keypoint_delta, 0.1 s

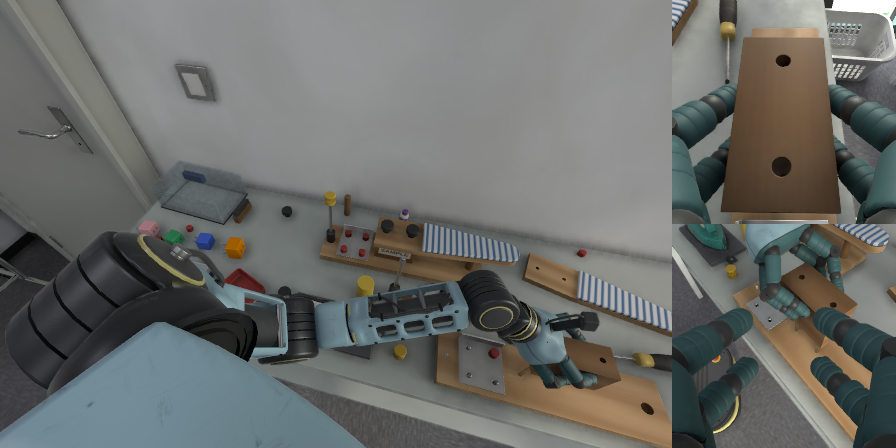R 440 418 29, -51 53 68, 80 0 60, 36, tips 19 -26 131, 19 26 131, -19 26 131, -19 -26 131. L 397 526 156, 80 57 -21, -26 1 -97, 44, tips 19 29 130, 19 -31 131, -19 -31 131, -19 30 131. Base. Head 43 49. Camera 1473, 0 75 66, 100 0 0

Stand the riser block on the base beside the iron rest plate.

R500500500504500503497500498t500501500i500500500m500499500r500500500 L500504500503500514495501486t500470489i500546477m500546477r500455477 B500500500 E499500
